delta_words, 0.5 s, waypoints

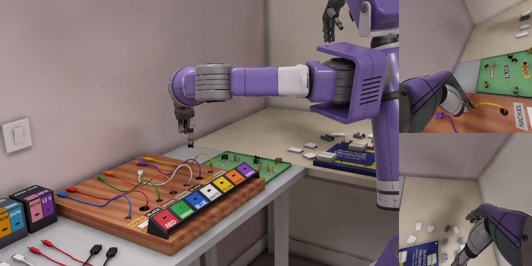R 520 207 1940, 9 88 -47, -22 47 85, 96, tips 15 -12 123, 21 106 124, 4 106 125, -13 107 122. L -55 502 1556, 0 100 -6, 5 -6 -100, 0, tips 15 -39 124, 16 -52 125, 7 -44 66, -10 -41 60. Base. Camera 645, -1 29 96, 100 5 0

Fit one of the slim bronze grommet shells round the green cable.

R right 0t500500500 L left 62 near 135 tipnear 1 ccw 31 tipright 1t502495499i501505498m500500500r500500499 B500500500
